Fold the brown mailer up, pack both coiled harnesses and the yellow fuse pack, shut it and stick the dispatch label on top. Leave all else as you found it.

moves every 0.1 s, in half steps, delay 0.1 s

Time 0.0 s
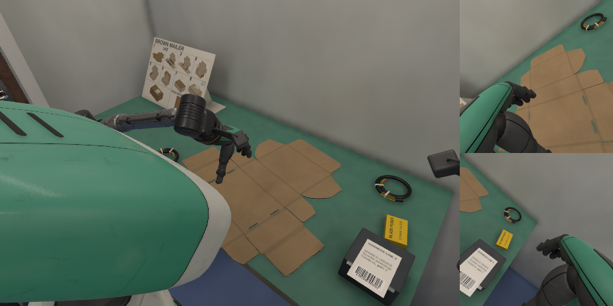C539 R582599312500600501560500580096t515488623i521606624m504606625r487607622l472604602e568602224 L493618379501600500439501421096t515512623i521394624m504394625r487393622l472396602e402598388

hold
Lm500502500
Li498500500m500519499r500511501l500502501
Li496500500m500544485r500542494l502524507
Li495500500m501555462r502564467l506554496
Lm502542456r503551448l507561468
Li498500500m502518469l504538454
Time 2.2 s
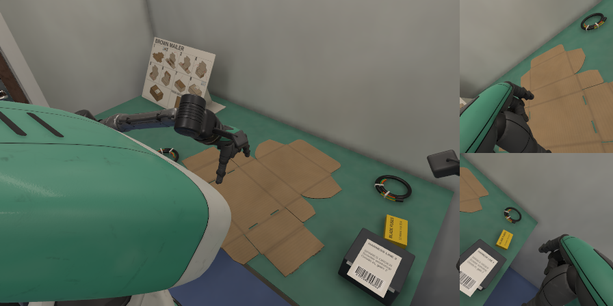C539 R582599312500600501560500580072t515488623i516605624m506544575r490540569l479539560e568602224 L493618379501600500439501421072t515512623i515394624m506456574r490460566l479461559e402598388

R481504508504502515500r500500499e499496494
R474506513508504519500e497492490
R466508514509506525500e497492490
R458508517510508531500e497494490
R452506518511510540500e495492487
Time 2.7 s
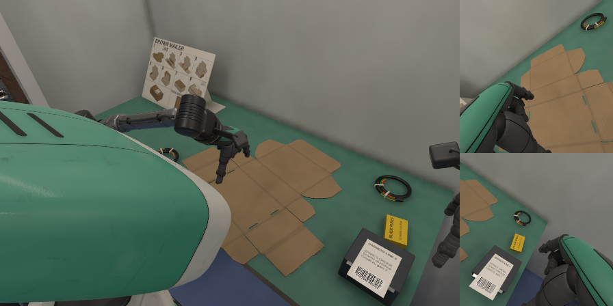C539 R575601315483598507563506578072t515488623i516605624m506544574r490540566l479539560e568601222 L493619379500600500439501421072t515512623i515394624m506456574r490460566l479461559e402598388

R446504518511512546500e494488483
R440502517510516554500e494488483
R436498517509520561500e494490485
R433492518506524569500e492490479
R432484516503530577500e490486479
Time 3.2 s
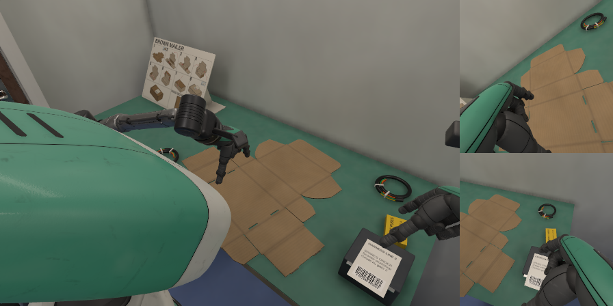C539 R558601320442579520565530570072t515488623i515605624m506544574r490540566l479539560e567599219 L493619379500600500439501421072t515512623i515394624m506456574r490460566l479461559e402598388

R436474515500534585500e489486477
R442466513495538592500e489484477
R452458514488540599500e489484477
R464452516484542605500
R482446516477546612500
